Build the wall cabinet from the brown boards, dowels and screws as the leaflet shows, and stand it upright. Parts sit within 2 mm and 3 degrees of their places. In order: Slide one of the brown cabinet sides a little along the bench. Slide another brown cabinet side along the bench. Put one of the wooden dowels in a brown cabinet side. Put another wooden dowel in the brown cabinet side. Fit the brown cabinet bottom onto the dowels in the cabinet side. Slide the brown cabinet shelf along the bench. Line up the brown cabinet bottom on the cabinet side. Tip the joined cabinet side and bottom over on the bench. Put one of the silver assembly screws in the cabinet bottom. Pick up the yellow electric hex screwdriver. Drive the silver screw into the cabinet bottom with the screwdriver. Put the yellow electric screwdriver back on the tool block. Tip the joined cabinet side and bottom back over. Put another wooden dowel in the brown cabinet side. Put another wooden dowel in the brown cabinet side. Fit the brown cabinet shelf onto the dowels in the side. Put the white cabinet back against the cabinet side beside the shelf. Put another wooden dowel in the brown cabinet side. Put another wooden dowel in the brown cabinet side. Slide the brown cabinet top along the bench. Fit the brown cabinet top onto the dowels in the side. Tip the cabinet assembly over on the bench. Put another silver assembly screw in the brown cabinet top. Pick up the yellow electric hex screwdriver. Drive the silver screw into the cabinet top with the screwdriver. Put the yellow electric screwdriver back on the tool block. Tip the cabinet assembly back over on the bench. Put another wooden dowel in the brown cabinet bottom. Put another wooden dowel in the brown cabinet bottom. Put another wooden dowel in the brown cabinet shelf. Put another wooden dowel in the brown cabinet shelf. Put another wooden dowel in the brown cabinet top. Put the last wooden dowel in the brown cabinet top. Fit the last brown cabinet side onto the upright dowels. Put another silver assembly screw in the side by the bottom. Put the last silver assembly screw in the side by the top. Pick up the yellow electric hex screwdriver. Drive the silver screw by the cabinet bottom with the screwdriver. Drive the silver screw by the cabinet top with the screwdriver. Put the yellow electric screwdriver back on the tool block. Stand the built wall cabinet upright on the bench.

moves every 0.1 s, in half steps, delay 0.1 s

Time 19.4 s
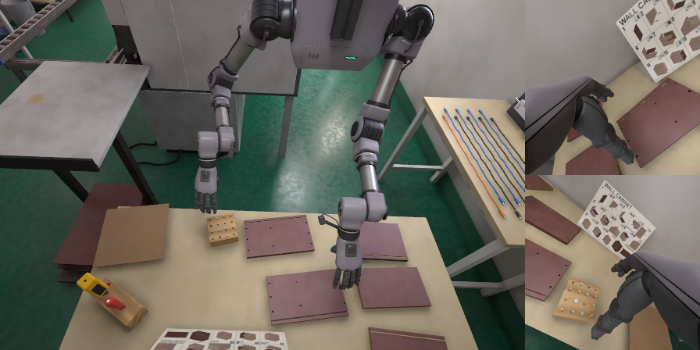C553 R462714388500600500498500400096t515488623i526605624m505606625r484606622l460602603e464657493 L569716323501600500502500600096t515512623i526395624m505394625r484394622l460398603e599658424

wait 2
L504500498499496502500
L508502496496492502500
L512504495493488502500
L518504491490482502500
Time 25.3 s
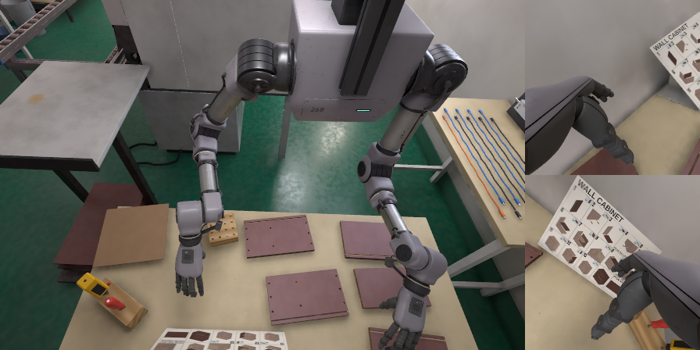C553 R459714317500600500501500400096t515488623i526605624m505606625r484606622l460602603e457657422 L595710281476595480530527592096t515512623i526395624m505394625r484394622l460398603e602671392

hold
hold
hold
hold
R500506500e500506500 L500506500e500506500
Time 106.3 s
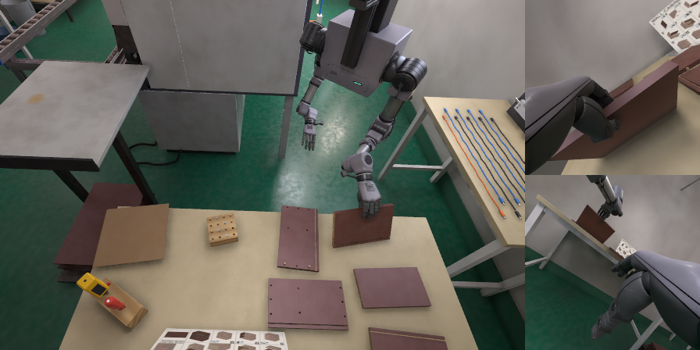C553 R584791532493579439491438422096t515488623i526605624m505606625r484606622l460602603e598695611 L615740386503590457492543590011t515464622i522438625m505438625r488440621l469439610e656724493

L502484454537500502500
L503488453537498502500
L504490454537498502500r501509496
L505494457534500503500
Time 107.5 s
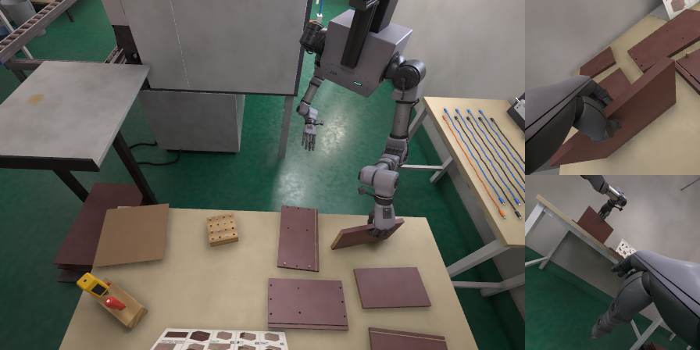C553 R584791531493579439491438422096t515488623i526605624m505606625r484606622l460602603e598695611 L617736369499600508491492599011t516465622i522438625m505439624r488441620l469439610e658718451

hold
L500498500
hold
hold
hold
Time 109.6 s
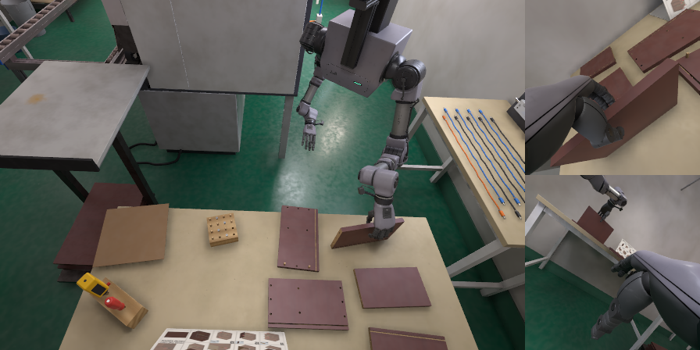C553 R584791531493579439491438422096t515488623i526605624m505606625r484606622l460602603e598695611 L617736369499600508491492599041t515481624i523424625m505425625r487426622l466426610e658718451

Li500501500
hold
hold
hold
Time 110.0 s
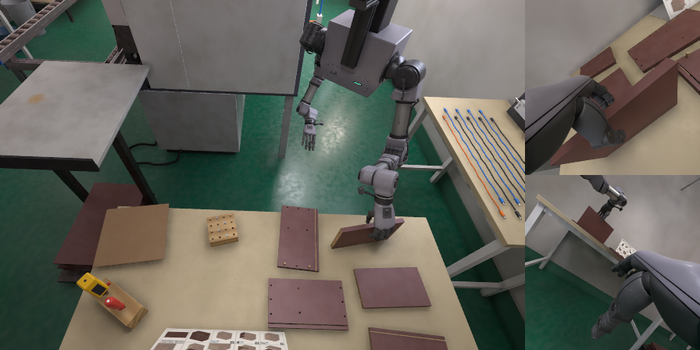C553 R584791531493579439491438422096t515488623i526605624m505606625r484606622l460602603e598695611 L617736369499600508491492599044t515483624i523424625m505424625r487424622l466423610e658718451

hold
hold
hold
hold
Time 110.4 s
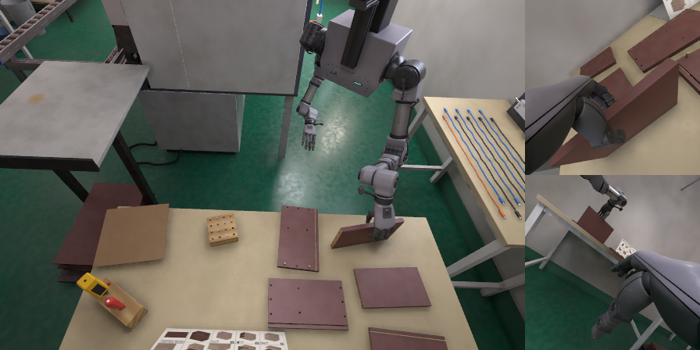C553 R584791531493579439491438422096t515488623i526605624m505606625r484606622l460602603e598695611 L617736369499600508491492599044t515483624i523424625m505424625r487424622l466423610e658718451

hold
hold
hold
hold
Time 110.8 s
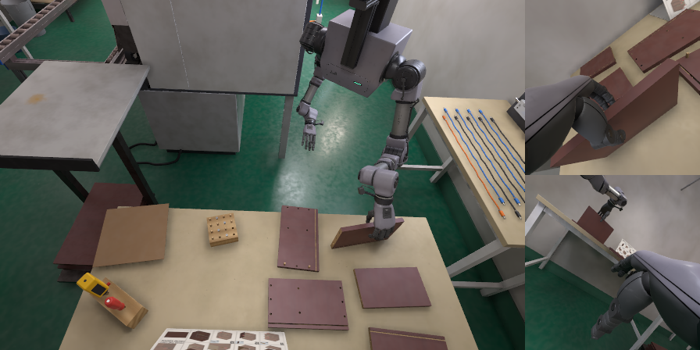C553 R584791531493579439491438422096t515488623i526605624m505606625r484606622l460602603e598695611 L617736369499600508491492599044t515483624i523424625m505424625r487424622l466423610e658718451

hold
hold
hold
hold
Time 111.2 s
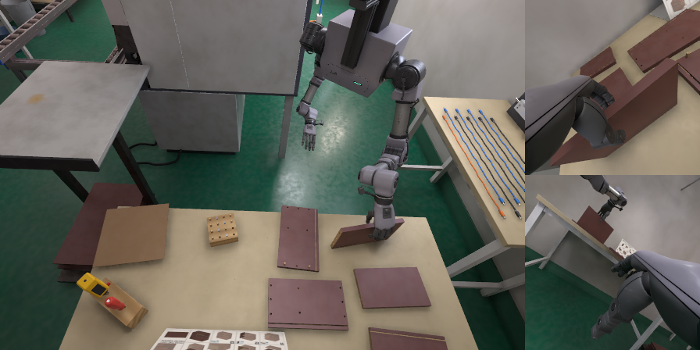C553 R584791531493579439491438422096t515488623i526605624m505606625r484606622l460602603e598695611 L617736369499600508491492599044t515483624i523424625m505424625r487424622l466423610e658718451

L500484500
L498466499
L498448499
L497438500500502500500
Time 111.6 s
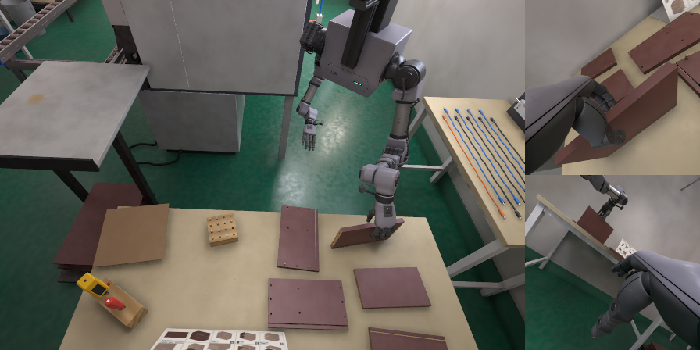C553 R584791531493579439491438422096t515488623i526605624m505606625r484606622l460602603e598695611 L617731369499600508491492599044t515483624i523424625m505424625r487424622l466423610e658717449

L489434509500510500500
L478442520499518502500
L467466533499528502500
L459488539497534500500
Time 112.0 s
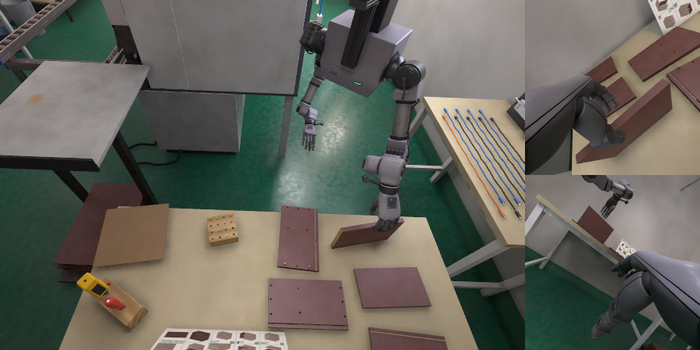C553 R584791531493579439491438422096t515488623i526605624m505606625r484606622l460602603e598695611 L614719372499600507501493600044t515483624i523424625m505424625r487424622l466423610e655716446

L457500542496536502500
L457502542497536503500
L458500541499536502500
L457500539497538503500
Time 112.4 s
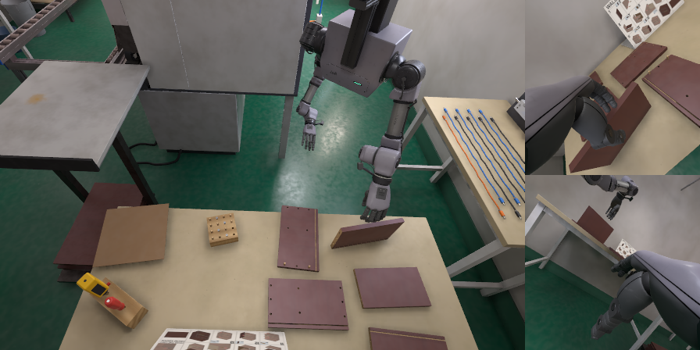C553 R584791531493579439491439422096t515488623i526605624m505606625r484606622l460602603e598695611 L605718381500600505527495596044t515483624i523424625m505424625r487424622l466423610e648719454

L457500539497536503500
L458500541496534502500
L458502541496536502500
L459508539499534502500
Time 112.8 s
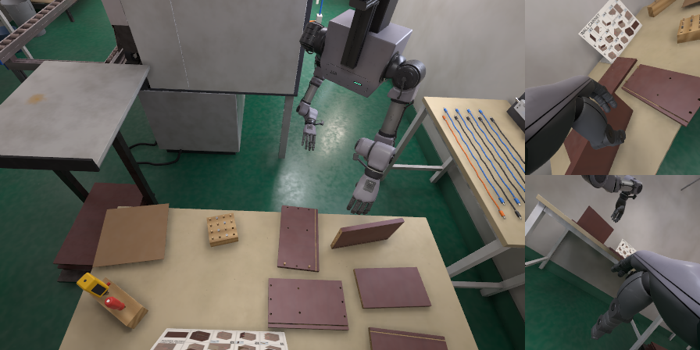C553 R584791531493579439491439422096t515488623i526605624m505606625r484606622l460602603e598695611 L595718389500600502552498585044t515483624i523424625m505424625r487424622l466423610e641722461

L473526527499524502500
L486540514499512502500
L496532505500504500500
hold
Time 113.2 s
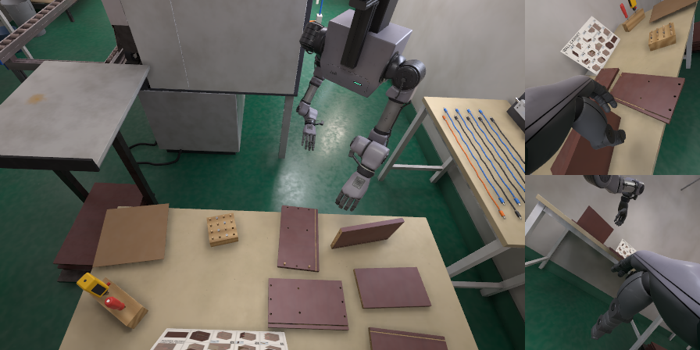C553 R584791531493579439491439422096t515488623i526605624m505606625r484606622l460602603e598695611 L590724394500600501564500577044t515483624i523424625m505424625r487424622l466423610e640723468

hold
hold
hold
B500500504
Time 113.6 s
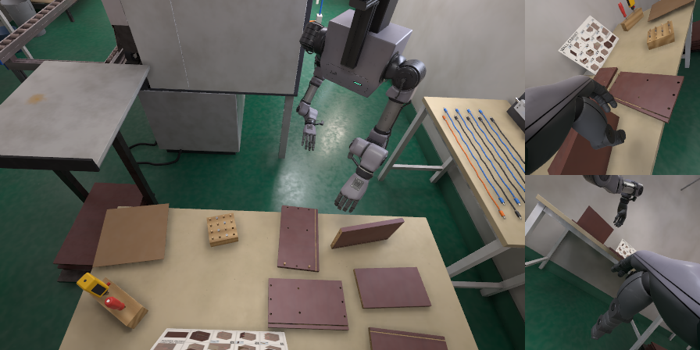C553 R584791531493579439491438422096t515488623i526605624m505606625r484606622l460602603e598695611 L590725394500600501564499577044t515483624i523424625m505424625r487424622l466423610e640723468

B499500512
B499500521
B499500529
B498499536
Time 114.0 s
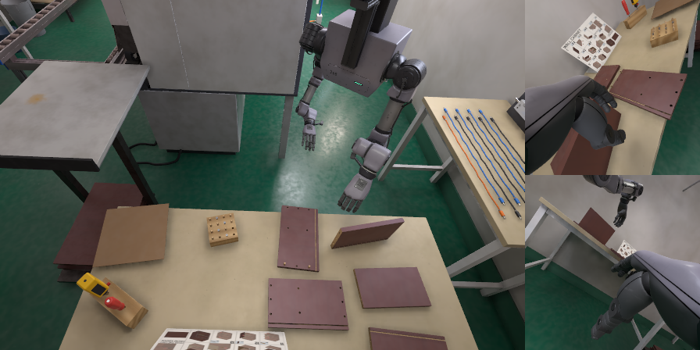C553 R584791531495579439494439421096t515488623i526605624m505606625r484606622l460602603e594695610 L596724394500600501561499579044t515483624i523424625m505424625r487424622l466423610e643723469

B497499545
B497499551
B497500558
B497500564
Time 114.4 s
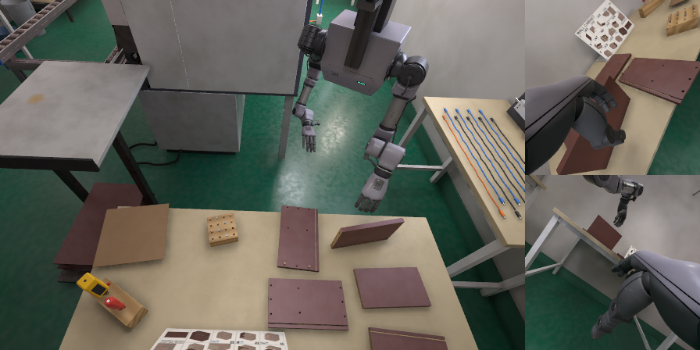C553 R585791528504579439505439421096t515488623i526605624m505606625r484606622l460602603e582695608 L615724394499600501549500587044t515483624i523424625m505424625r487424622l466423610e652723476

B497499570
B497499575
B496499577
L500500500 B496499580
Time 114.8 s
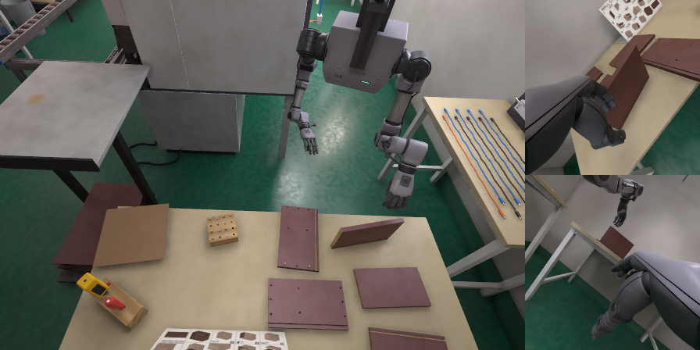C553 R586791523517579441522439424096t515488623i526605624m505606625r484606622l460602603e566695601 L644724399499600501530500595044t515483624i523424625m505424625r487424622l466423610e663723487

B496499582
B496499583
B496499582
B496499582
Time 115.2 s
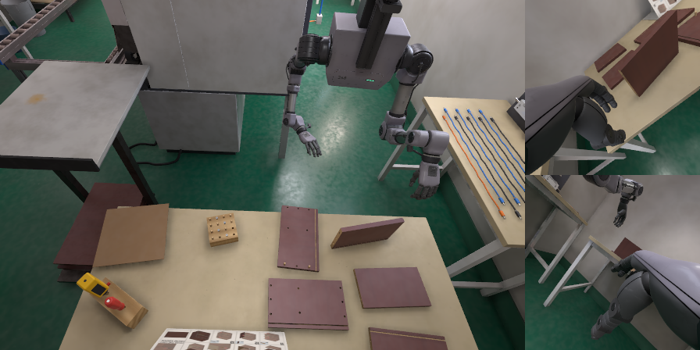C553 R588791518531579447540439432096t515488623i526605624m505606625r484606622l460602603e550695589 L676724412499600500505500600044t515483624i523424625m505424625r487424622l466423610e673723503

B496499581
B496499579
B496499574
B496499570
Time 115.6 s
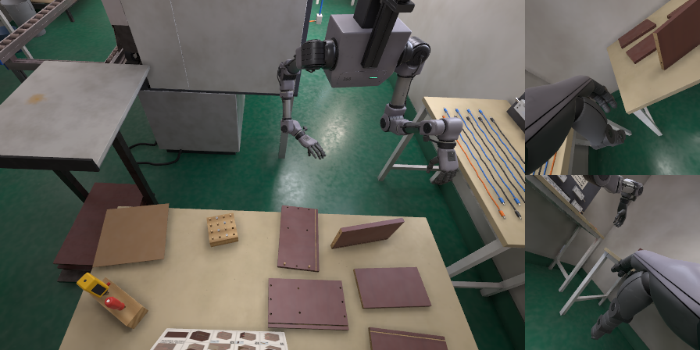C553 R592791515543579456555439443096t515488623i526605624m505606625r484606622l460602603e538695574 L702724433499600500482500598044t515483624i523424625m505424625r487424622l466423610e677723519

B496499567
B497499561
B497499554
B498499547
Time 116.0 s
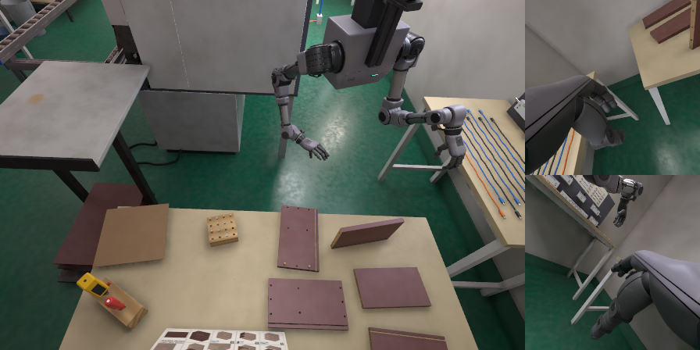C553 R595791513550579465565439455096t515488623i526605624m505606625r484606622l460602603e531695561 L719724453499600500463500593044t515483624i523424625m505424625r487424622l466423610e678723533

B498500540
B499500532
B499500524
B499500516
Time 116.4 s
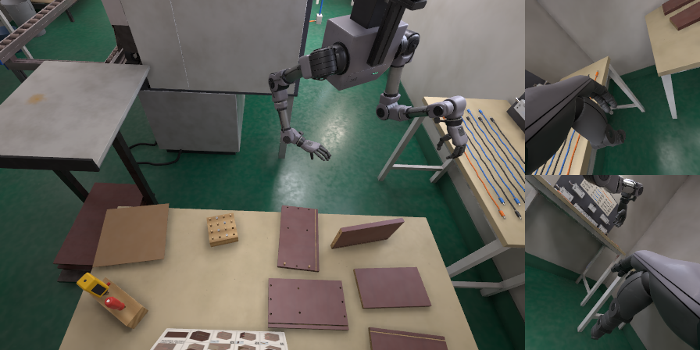C553 R598791511554579471569439462096t515488623i526605624m505606625r484606622l460602603e529695553 L727724466499600500453500588044t515483624i523424625m505424625r487424622l466423610e678723540

hold
hold
hold
hold
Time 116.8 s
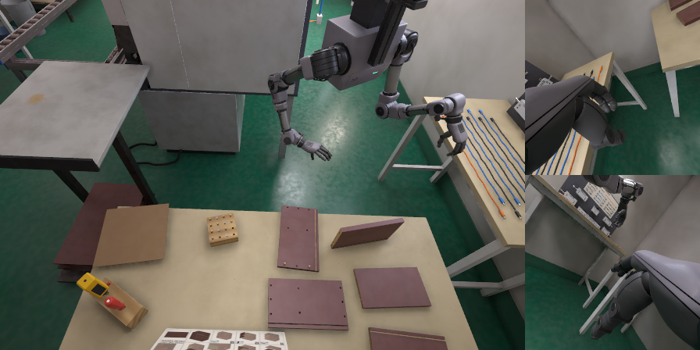C553 R598791511555579472570438464096t515488623i526605624m505606625r484606622l460602603e528695552 L729724469499600500451500587044t515483624i523424625m505424625r487424622l466423610e677723541

hold
R483490483508502496500t500501500i500499500m500499500r500499500l500499500
R467478462518502491500t500504501i500496501m500495500r500496500l501497502
R456464437524500487500t500507501i499493501m500492500r501492500l501495503
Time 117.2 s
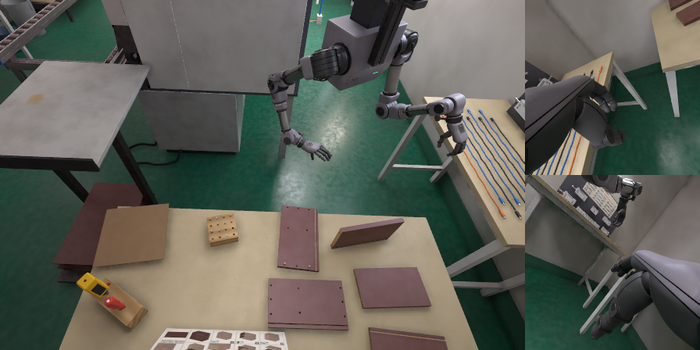C553 R596790509556579475569439461096t515489623i526604625m505606625r484605622l461601604e524694550 L729724469499600500451499587044t515483624i523424625m505424625r487424622l466423610e677723541

R459454421527496481500t500509501i499491501m500490500r501490500l502493504
R471448413524490478500t500510500i499490500m500490500r501490500l502493503
R483446408519486477500t500511500i499490500m500490500r501490500l502493503
R492446410516484477500t500511500i499490500m500490500r501490500l502493502
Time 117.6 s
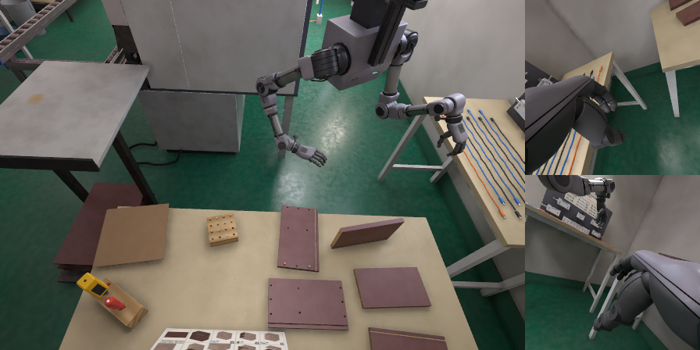C553 R588780493567573492562438453077t515500624i525592626m505593625r485593622l462593608e509692533 L728724469499600500451499587044t515483624i523424625m505424625r487424622l466423610e677723541

R496448408514482478500t500511500i499490500m500489500r501490500l502491501
R496448408512480479500t500511500i499490500m500489500r501490500l502490500
R497448407511480483500t500515499i500494500m500497500r500495500l501495500
R496448408512482486500t500499500i500499500m500499500r500499500l500499500
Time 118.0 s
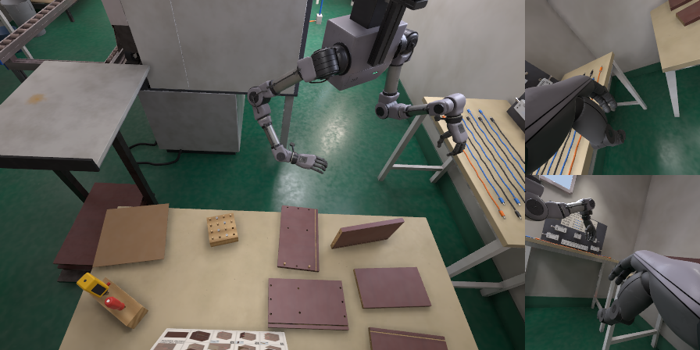C553 R587768474578562510559433455050t515514624i523579626m505580625r486580622l465581609e502693512 L728724469499600500451500587044t515483624i523424625m505424625r487424622l466423610e677723541

R496450408512482486500t500498500i500499500m500498500r500498500l500498500
R495450407512484489500t500506499i500495499l501497500
R493448408512486492500t502529493i499484497m500493498
R492448410512490495500t500502500i500498500m500499500
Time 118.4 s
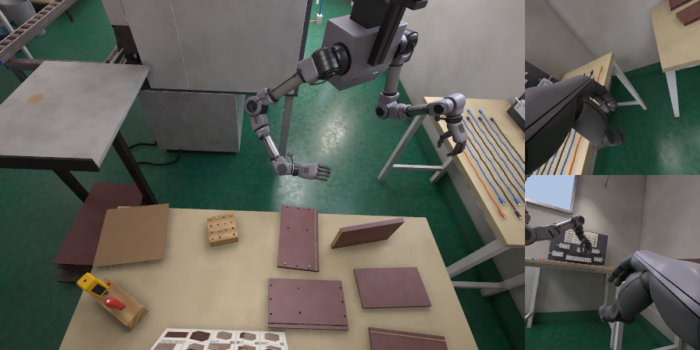C553 R586756455581553526559432456041t515521624i523575625m505578625r486578622l465578609e500692494 L729724469499600500451500587044t515483624i523424625m505424625r487424622l466423610e677723541

R491450409514492496500t499490502i500506501
R491450409514494496500
R489448407515496497500
R488450409516498500500i500501500
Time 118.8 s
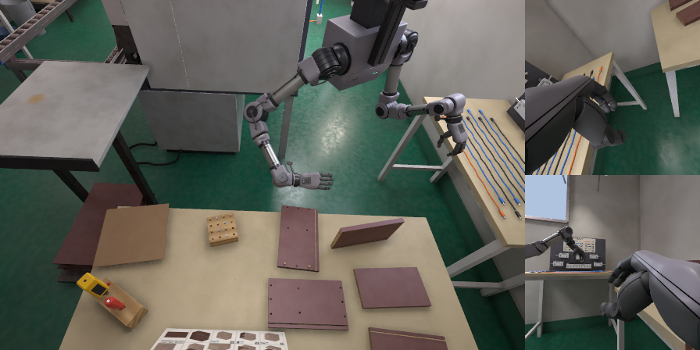C553 R584745435580548536560435453044t515518625i523577626m505577625r486578622l465578609e501690480 L729724469499600500451500587044t515483624i523424625m505424625r487424622l466423610e677723541

R487452413516502500500
R487452413518506500500
R484452411518508500500
R482456409520510498500
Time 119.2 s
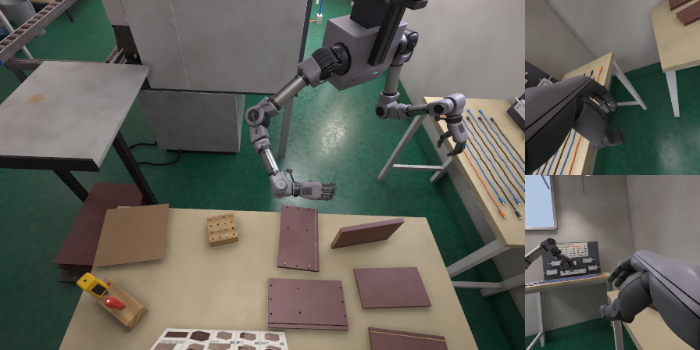C553 R581734416581543541559442444045t515517625i523577626m505577625r486578622l465578609e503687470 L728724469499600500451500587044t515483624i523424625m505424625r487424622l466423610e677723541

R482458406523512498500
R481464408524516499500
R479470407526520501500
R478480408528522498500
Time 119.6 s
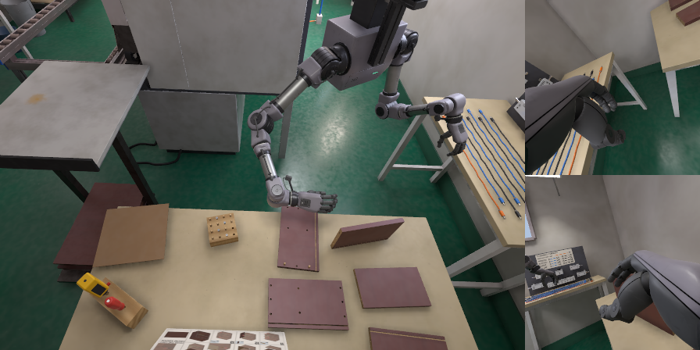C553 R576725396585535539552452429045t515517625i523577626m505577625r486578622l465578609e507686461 L729724469499600500451500587044t515483624i523424625m505424625r487424622l466423610e677723541

R480494415528524498500
R483508423528524498500
R487520429528524498500
R493536434528524500500
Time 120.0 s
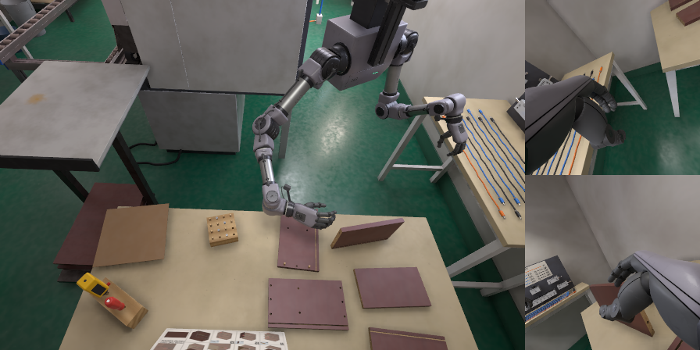C553 R572723378591526531538468413045t515517625i523577626m505577625r486578622l465578609e514689455 L728724469499600500451500587044t515483624i523424625m505424625r487424622l466423610e677723541

R498550441528524500500
R510566451530522502500
R521578463530518504500
R525574474523514506500
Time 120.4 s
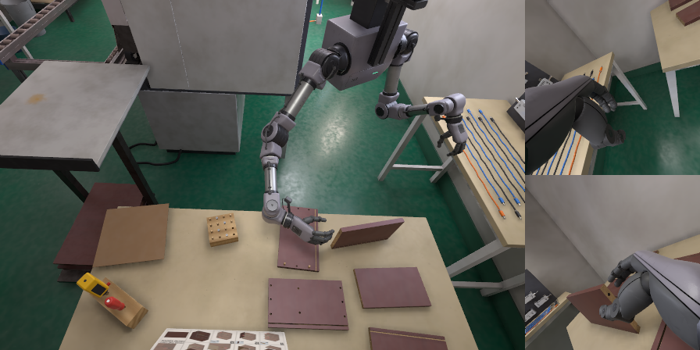C553 R572735365596520521524489403045t515517625i523577626m505577625r486578622l465578609e526694449 L728724469499600500451500587044t515483624i523424625m505424625r487424622l466423610e677723541

R521556484516510506500
R512532492509504505500
R504510498503502503500
hold
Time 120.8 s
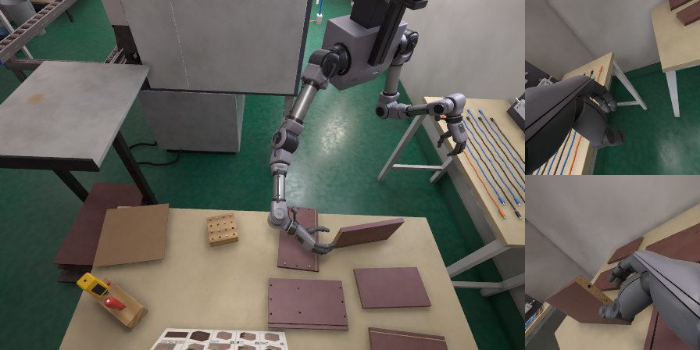C553 R576744362596521518519500402045t515517625i523577626m505577625r486578622l465578609e532696447 L729724469499600500451500587044t515483624i523424625m505424625r487424622l466423610e677723541

hold
hold
hold
R513502503t500501500i500499500r500497500l501497500
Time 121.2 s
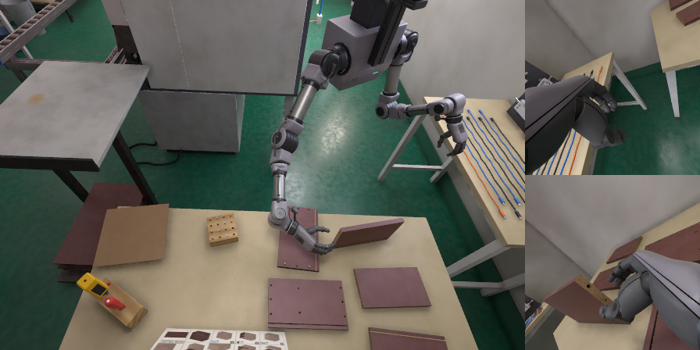C553 R576745362596521518518500402045t515517625i523577626m505577625r486578622l465578609e531696447 L729724469499600500451500587044t515483624i523424625m505424625r487424622l466423610e677723541

R529506506t501511498i500494499m500497499
R542510509t500502500i500498500m500499500r500499500l500499500
R549510510t501507499i500496500m500498500r500499500l500499500
R552510510t500496500i500501500
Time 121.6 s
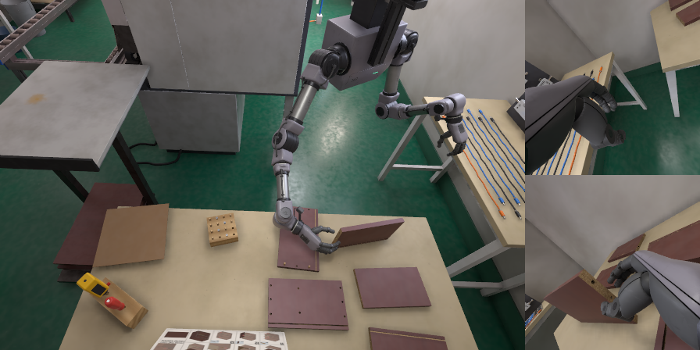C553 R584746364596521518518500402037t515522624i523574625m505576625r487576622l466575609e533700450 L729724469499600500451499587044t515483624i523424625m505424625r487424622l466423610e677723541

R550510508t500497500
R543510508i500501500
R533508507
R517504504
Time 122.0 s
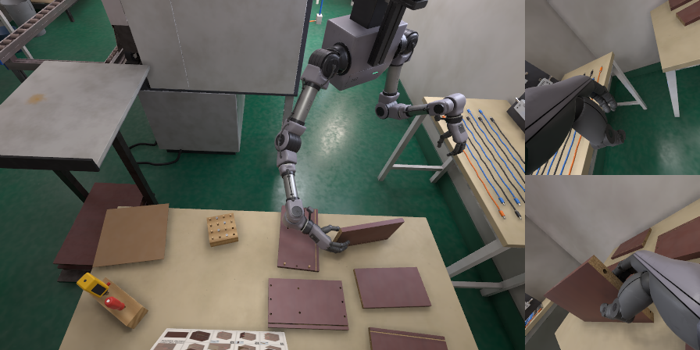C553 R594748365596521518518500402040t515520624i523574625m505575625r487575622l466575609e536703453 L729724469499600500451500587044t515483624i523424625m505424625r487424622l466423610e677723541

R504500501
hold
Rt500501500i500499500m500499500r500498500l500498500
Rt500504500i500495500m500495500r500495500l501495500
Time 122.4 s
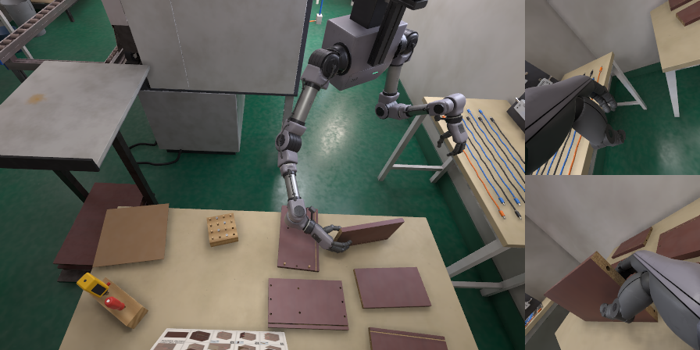C553 R594748365596521518518500402039t515520624i523574625m505574625r487574622l466574609e536703453 L728724469499600500451500587044t515483624i523424625m505424625r487424622l466423610e677723541

Rr500495500l501495500
Rt500504500i500495500m500495500r500495500l501495500
Rt500503500i500495500m500495500r500495500l501495500
Rt500503500i500495500m500495500r500495500l501495500
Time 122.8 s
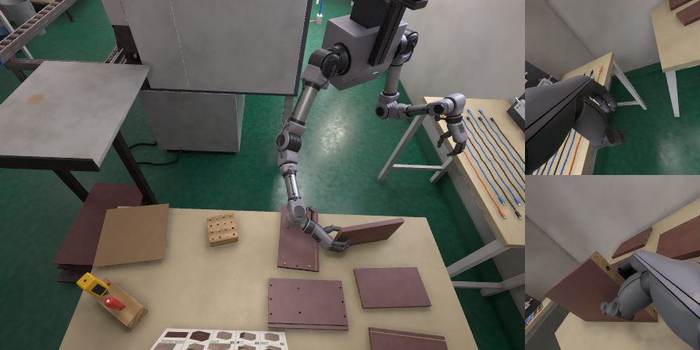C553 R594748365596521518518500402028t515524624i522568625m505568625r487568622l468568609e536703453 L728724469499600500451500587044t515483624i523424625m505424625r487424622l466423610e677723541

Rt500503500i500495500m500495500r500495500l501495500
Rt500503500i500495500m500495500r500495500l501495500
Rt500504500i500495500m500495500r500494500l501495500
Rt500504500i500495500m500495500r501494500l501495500
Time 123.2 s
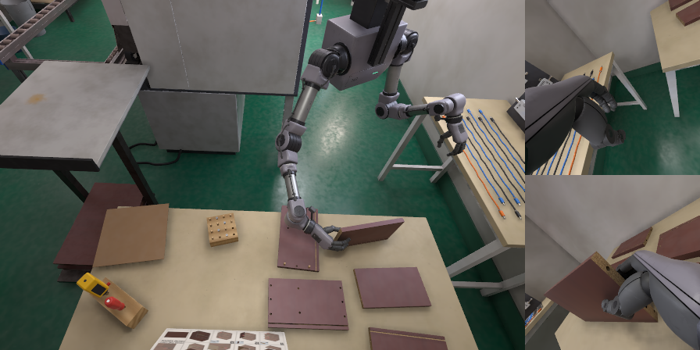C553 R594748365596521518518500402018t515528624i522561625m505562625r488561622l469561609e536703453 L728724469499600500451500587044t515483624i523424625m505424625r487424622l466423610e677723541

Rt500504500i500495500m500495500r501494500l501495500
Rt500499500i499495500m500495500r500500499l500499500
Rt500502500i500498500m500499500r500498499l500499500
Rt502525491i499489495m500495497r500496498l500498500
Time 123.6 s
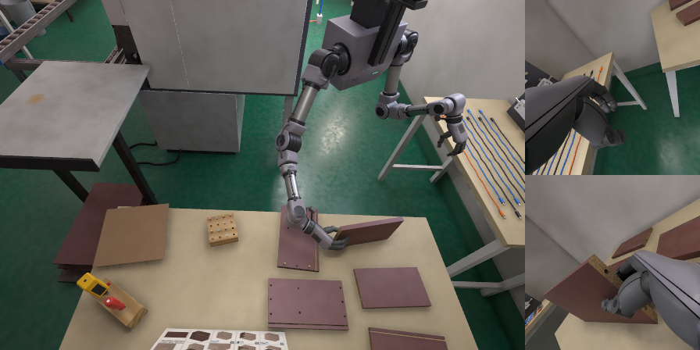C553 R594748365596521518518500402016t515527625i521557626m505558626r488559622l470559609e536703453 L728724469499600500451500587044t515483624i523424625m505424625r487424622l466423610e677723541

Rt506546477i498478489m500489494r500494498l500497499
Rt509556462i498470482m500484491r501492497l500495499
Rt509554463i497469482l500496499
Rt509554463i497467481m500482491r501492497l500497499
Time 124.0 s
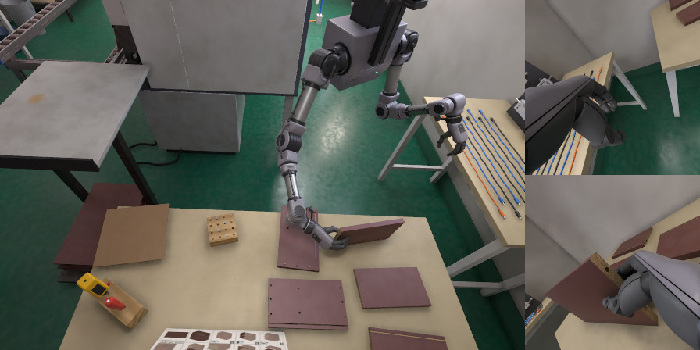C553 R594748365596521518518500402011t515532624i521557625m505558625r488557621l470557609e536703453 L728724469499600500451500587044t515483624i523424625m505424625r487424622l466423610e677723541

Rl500497499
Rl500497499
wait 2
Rl499498500
hold
Rl499497499
Rr501492497l499496499
Rl499497499
Rl499498499
